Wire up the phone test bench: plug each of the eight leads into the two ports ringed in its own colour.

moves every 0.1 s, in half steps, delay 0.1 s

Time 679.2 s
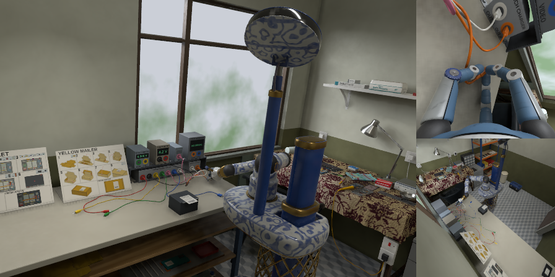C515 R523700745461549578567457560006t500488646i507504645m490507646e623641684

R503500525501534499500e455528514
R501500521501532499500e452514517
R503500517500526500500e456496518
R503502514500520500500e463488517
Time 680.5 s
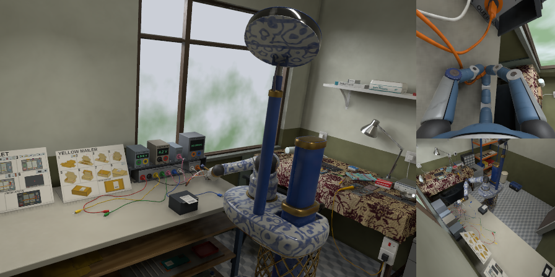C515 R524701752487549586583457536006t500488646i507504645m490507646e608645689

Rt500496501i506504502m496501501
Rm496501501
Rm496501501
R500500500501502499500t500498501m496501501
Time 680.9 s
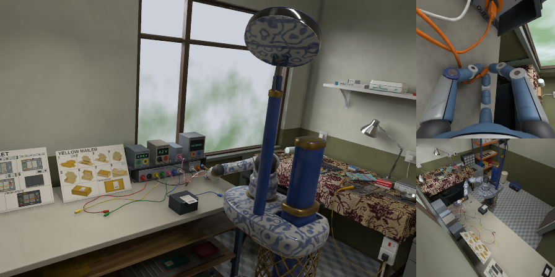C515 R524701752487549586583457536013t500485646i513507646m488508646e608645689

R500500500501506499500t500498501m496500501
R497502500500512500500t500498501m496500501
R497502500500516500500
R497502497500518500500e463494511
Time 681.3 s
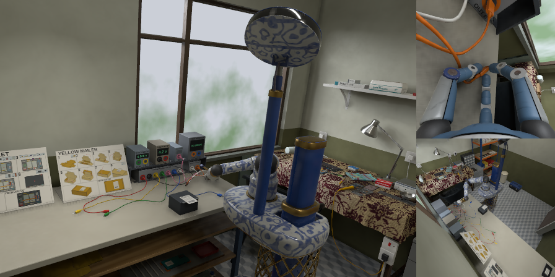C515 R524701752493548587585457531016t500484647i513508646m486509647e606646690

R499502499501520499500t500498500e458486514
R499502499501518499500m497498500
R499502499500514500500
R499502499501508501500
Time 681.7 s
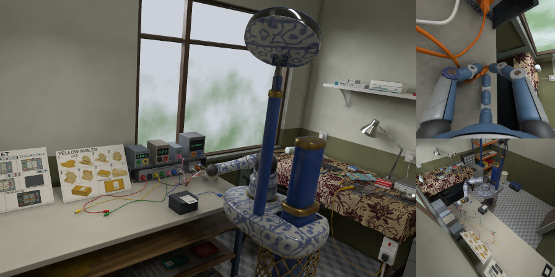C515 R524701752504548588588456520016t500484646i513508646m486509647e598644692

Rm497498501
Rm497497501
Rt500499501
hold
Rm497496500
hold
R500500500t500497501i502501501m496497500
R500496500500502500500i502501500m495497500
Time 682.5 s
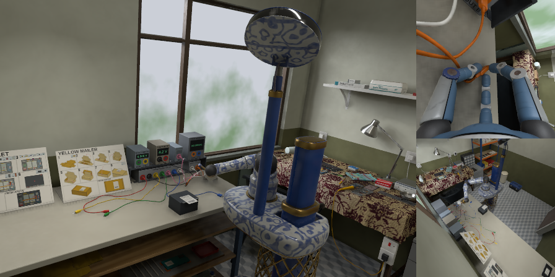C515 R524701752506547588588456518016t500484647i513508646m486509647e597645692

R499494501500508500500t500497500
R499496501501512499500t500500499
R497500500503518500500m498500500
R496500501503524500500t500501500e449496506
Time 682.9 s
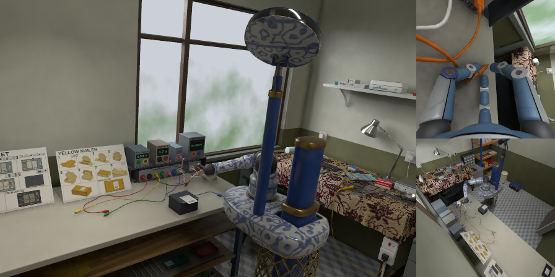C515 R524700752512547588589456512021t500481647i515509646m483506647e594645692

R496500501504524499500t500501500m499501500e445484507
R496500501504520499500m499500500
R500502500501514499500m501501500e469492503
R500506500500508500500
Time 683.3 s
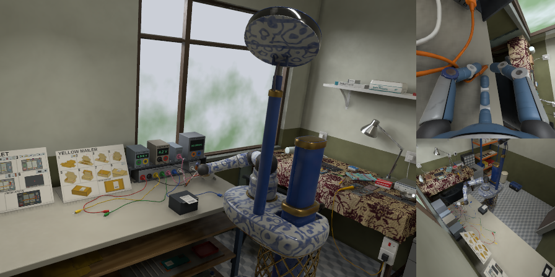C515 R524700752525544586589456497020t500482647i515509646m483508646e584644693

Rm501501501e486488503
R500504500
Rm499499501
hold
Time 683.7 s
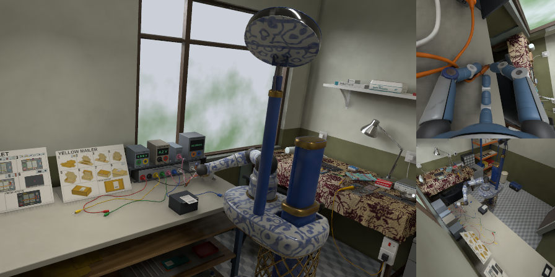C515 R524700752527544585589455495019t500483646i515509646m486510647e581642694

hold
R500500503m500498500
R501498504t500506498i493496497m507494496
Rt500511495i487492493m514491492
Rt500514493i484490490m517490489
Rt500509496i490494495m511493494
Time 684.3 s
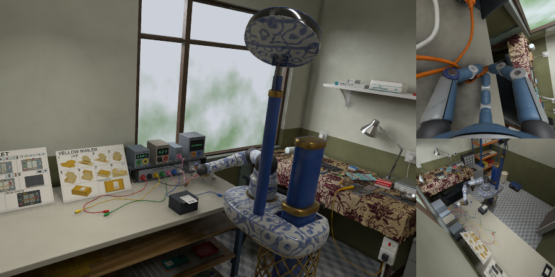C515 R524700752527545585589456495007t500487645i509506644m491506644e582642694

Rt500506498i497499499m507494496
Ri498499500
Rm508493495
Rt500507497i497498499
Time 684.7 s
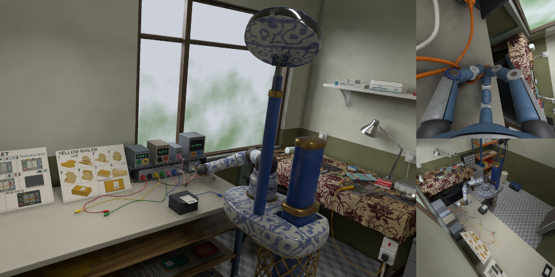C515 R524700752527545585589456495002t500488645i504503641m492507644e582642694

hold
R500498500
R500496500
R500492500
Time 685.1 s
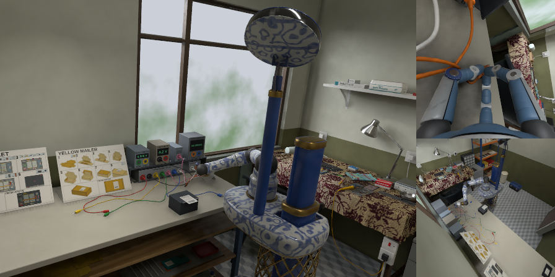C515 R524700752527545585589456495002t500488645i504502642m492506645e582642694

R500488500
R500486500
R501486501
R500488500
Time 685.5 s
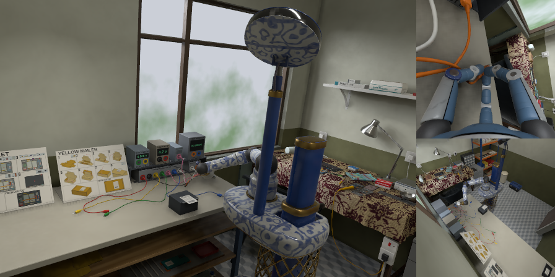C515 R524698752527545585589456495002t500488645i504502642m492506645e582640694

R500492500
R500494500
hold
hold
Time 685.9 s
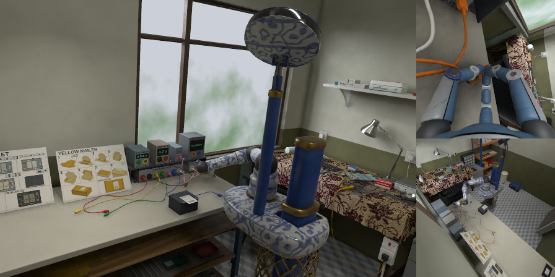C515 R524696752527545585589456495002t500488645i504502642m492506645e582639694

hold
R500486500
R500472500500498500500t500509496i495497498m510492494
R500472500497490506500i495497497
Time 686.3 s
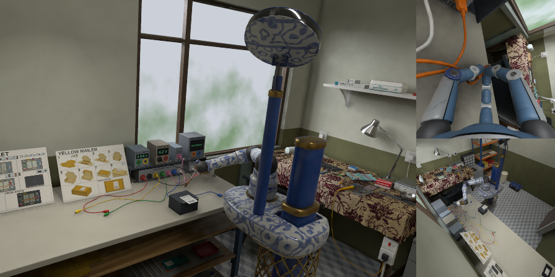C515 R524696752527545585589456495002t500488645i504502642m492506645e582639694

R499482501493480510500m511492493e554484500
R500488503490472513500i494497497m511491493
R500492503490470516500
R500494503490470516500t500510495i494496496m512491492
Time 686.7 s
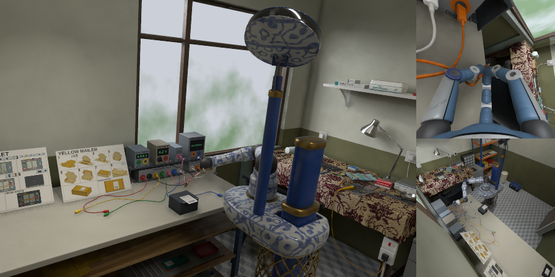C515 R524691753513549586592461509001t500489646i504502642m493507645e592635694

R500496503490470516500t500512493i492495494m514489490
R500496503487468516500t500513493i490494493m516488489
R500496503487468516500t500514492i489494492m516488488e568492480
R500494503489470517500
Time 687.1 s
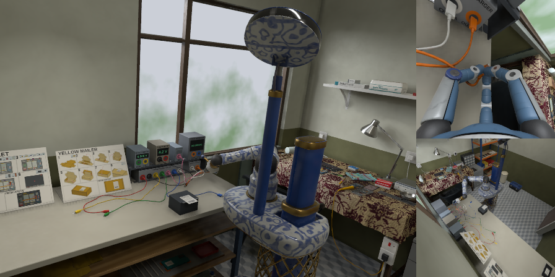C515 R523690753488556582591472532000t500489645i504502642m493507645e607631692

R499494504487470518500
R500496506486470517500
R500496506486472517500
R499494504487474518500
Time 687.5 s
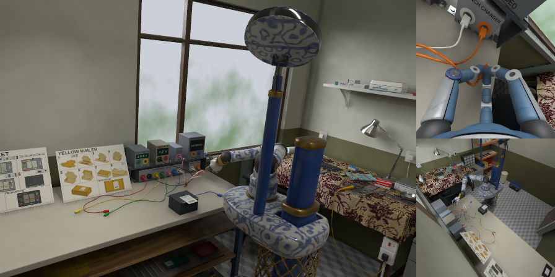C515 R522689753464560571584487553000t500489645i503502642m493507645e619628688

R497492503486476520500
R496490504484478518500
R493486504484482518500e503456497
R489484503484484518500e490448501
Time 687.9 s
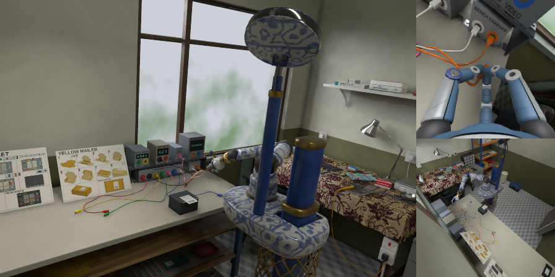C515 R521688754445561557573503568000t500489645i503502642m493507645e624622685

R489486503483486520500t500512494i492496494m514488489
R489486500483488520500t500513493i490495493m516487488
R489482503484490521500t500512494i491496494m514488489
R492480506484492521500t500509495i495498497m511491492
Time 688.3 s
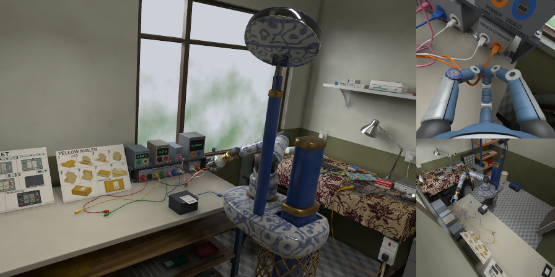C515 R518685754432559544565519573000t500489645i503502642m493507645e618608686

R489480506484490521500
R487482501484490521500
R489484500484490521500t500509496
R489486500484492521500
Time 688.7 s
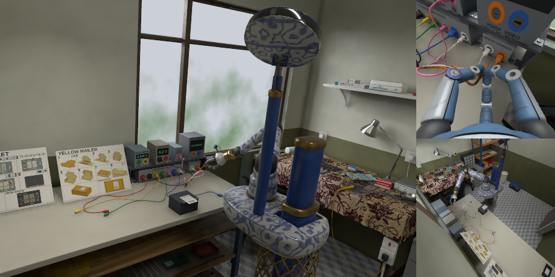C515 R515681754420550532554540574000t500489645i504502642m493507645e604596688

R489486500486494523500
R487486501486494523500
R487486501486494523500
R486488503486498523500t500509495m510490492
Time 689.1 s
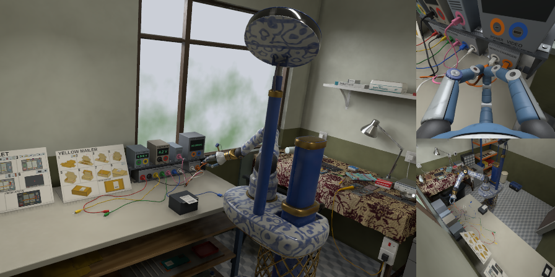C515 R512677754411539522542556572001t500489646i504502642m493507645e602600690

R486488506487502524500
R484490507487504524500
R484494507486506523500
R484494507487508524500
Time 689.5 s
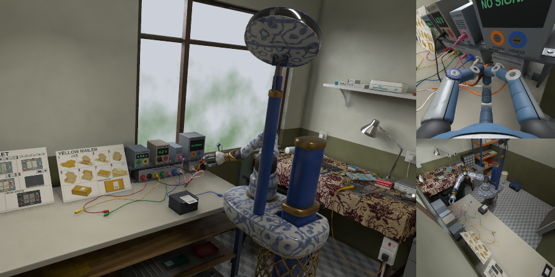C515 R509675755406527518532568566001t500489646i504502642m493507645e602607691

R484494507487508524500
R483494509489510523500
R483494509489510523500
R484494507490512524500
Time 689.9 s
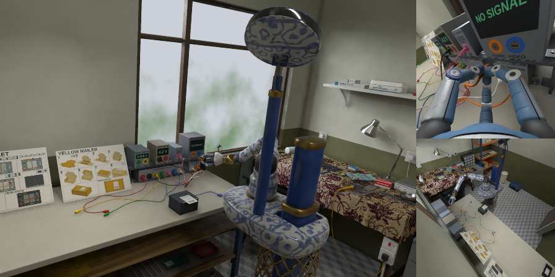C515 R505673757403511522522580556001t500489646i504502642m493507645e604615693

R483496506492512525500
R483494506492512525500
R484494507492512523500m510489492
R489496506494510517500
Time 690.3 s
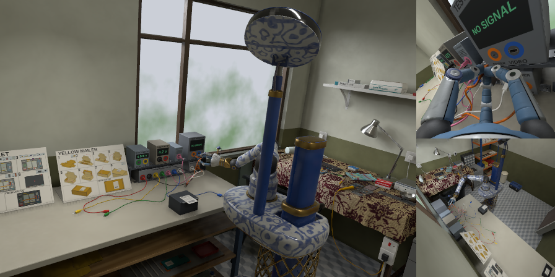C515 R501671758405495530511586549001t500489646i504502642m493507645e605625693

R493498504496506513500
R496498501
R497500500499502501500
hold
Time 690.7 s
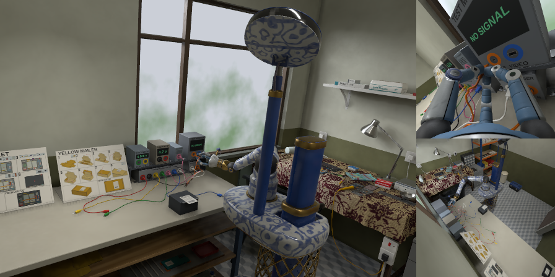C515 R500670760407487535505589546000t500489646i504502642m493507645e605630693

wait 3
R500498500
R499496499
hold
hold
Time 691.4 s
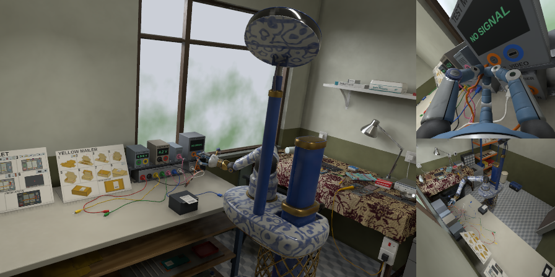C515 R499670760407488535506589545000t500489646i504502642m493507645e605630693

hold
R500500503497502500500
R497500506496506499500
R496500507493508499500
R494502508492510497500
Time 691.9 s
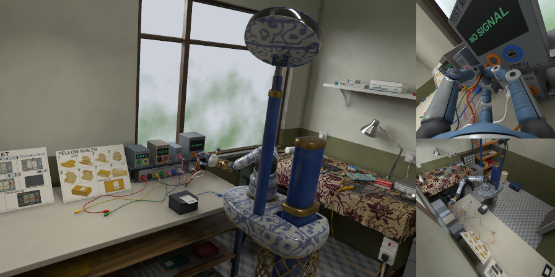C515 R499670760408489537507590544001t500489646i504502642m493507645e605630692

R496500507493510499500
R497500506494506497500
R499500501496502499500
hold
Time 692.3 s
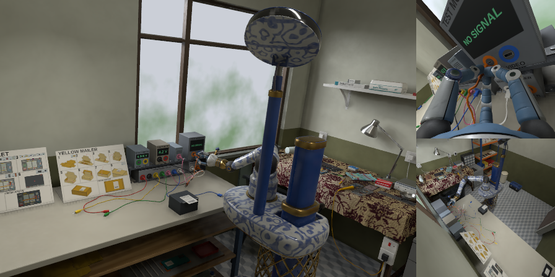C515 R498671762410492544511592539000t500489646i504502642m493507645e606630692

hold
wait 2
R500500503
R499502507499500499500
R497502508
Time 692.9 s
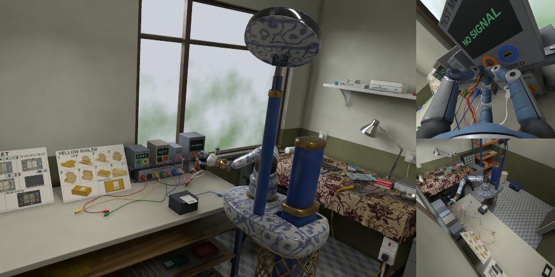C515 R498670762410492544511592538000t500489646i504502642m493507645e606630692

R494500506
R496500504
R496500504
R496500504t500511494i493498496m512487490
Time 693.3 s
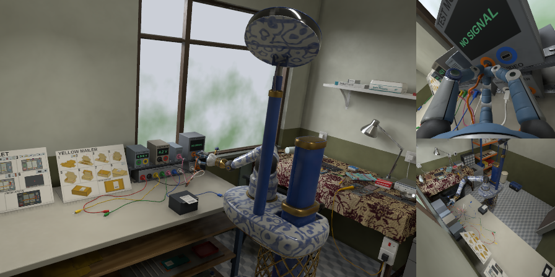C515 R498671763410493544511592537000t500489646i504502642m493507645e605630693

R496500504t500512493i491497495m514486489
Rt500514492i490496493m515485487
Ri490496494
Rt500513493
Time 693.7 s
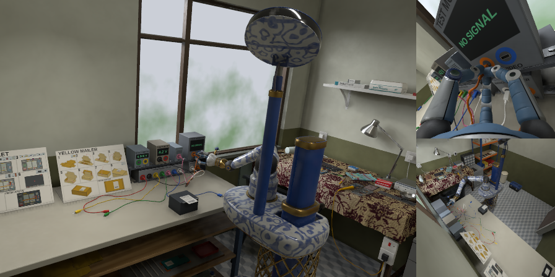C515 R497671764410493544511592537000t500490645i503502642m493507645e604630693

hold
Rt500514492i489495493m517485486
R496498504t500515491i488495492m518484485
hold
R493498504
R493498504
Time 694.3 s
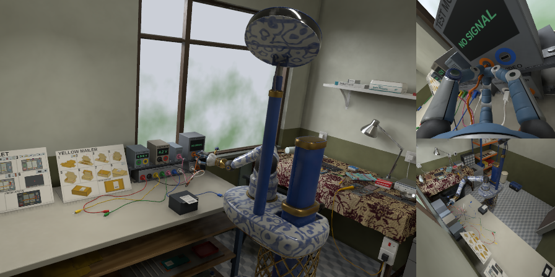C515 R498671764410493544511592537000t500490645i503502642m493507645e604630693

R493498504
R492498506
hold
hold
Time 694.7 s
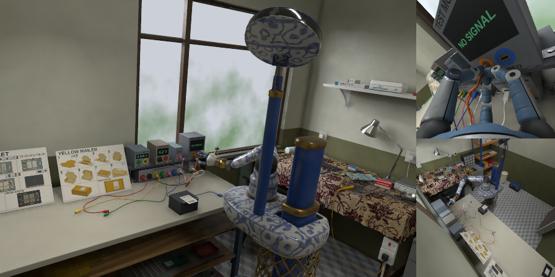C515 R497671764410493544511592537000t500490645i503502641m493507645e604630693

R490498504
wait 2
Rt500519489i484491488m523481479
R490496507t500520488i483491487m524480478
hold
R489498506
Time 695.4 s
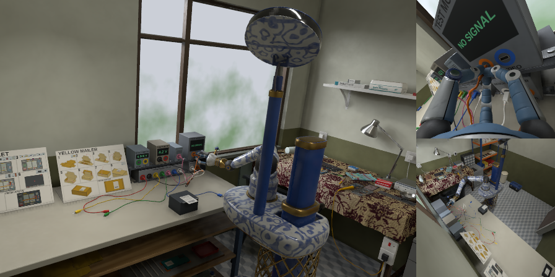C515 R497671765410493544511592537000t500490645i503502641m493507645e603630693

R487498507
hold
R487496507
hold
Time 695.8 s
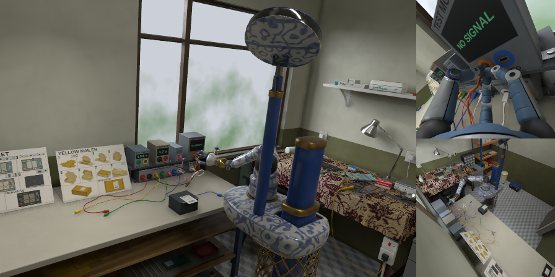C515 R497671765410493544511592537000t500490645i503502641m494506645e603630693

hold
hold
hold
R487498504
hold
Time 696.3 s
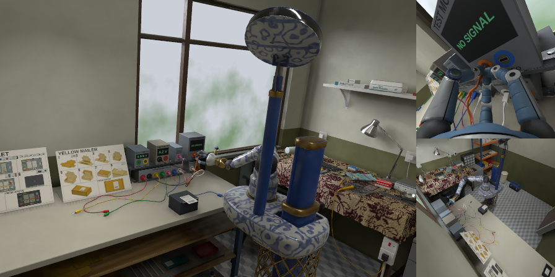C515 R497671765410494544512592537000t500490645i502502641m493507645e603630693

R486498506
hold
Rt500520487i482489485m525483479
R486498509
hold
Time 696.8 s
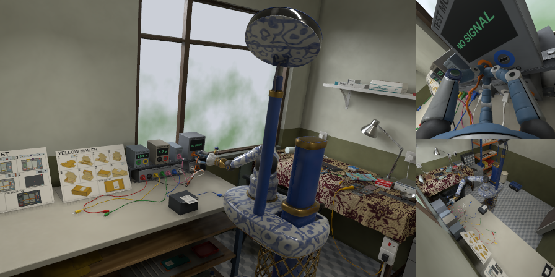C515 R497671765410493544511592537000t500490645i502502641m494506645e603630693

hold
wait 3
R492498503t500511494i491494493m513491491
R496498499t500501500i499500500m501500500
R496498499t500499500i501500500m499500500
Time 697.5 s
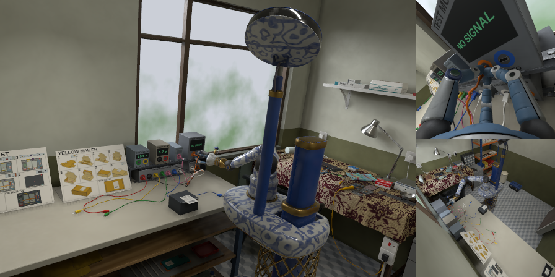C515 R497671765410493544511592537000t500490645i503502641m494507645e603630693

Rt500498500i501501500m499500500
Rt500498500i502501500m498500500
Rt500498499i503502500
Rt500491500i511506502m489504500
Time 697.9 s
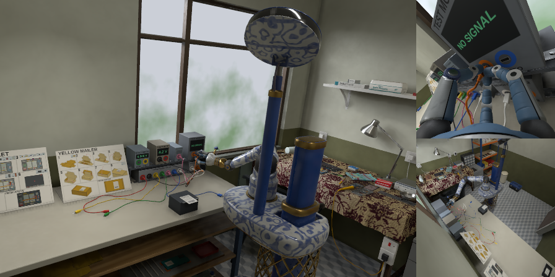C515 R496671765410493544511592537003t500487645i504502641m492509645e603630693

Rt500490501i513507504m486504501
Ri512507504
Rt500496501i508505503m495501501
hold
